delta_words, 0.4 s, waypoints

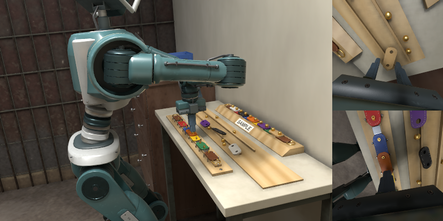R 70 431 1121, 2 100 0, 97 -2 23, 0. L 130 438 1543, 26 96 7, -80 18 57, 42. Base. Camera 1283, -3 29 96, 100 9 0

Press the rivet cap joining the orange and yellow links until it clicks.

R down 16 near 2 tipaway 0 L right 2 down 20 away 1 tipaway 0 B500500500
